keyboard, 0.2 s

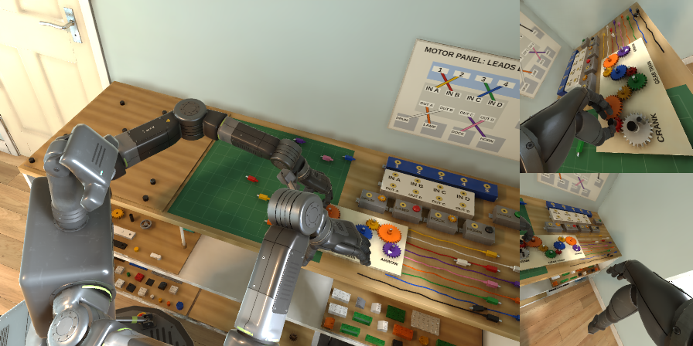R 176 734 478, 0 100 0, 96 0 27, 96, tips 15 -12 123, 21 106 124, 4 106 125, -13 107 122, -28 104 102. L 212 999 834, 1 100 0, -100 1 -1, 19, tips 15 -29 124, 24 -63 125, 6 -63 125, -10 -43 56, -22 -42 51. Base. Camera 1058, 3 72 69, 100 -4 0

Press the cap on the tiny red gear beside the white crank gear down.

L> d9 r4 w1 l3 ring 0 2 4 little 0 1 2
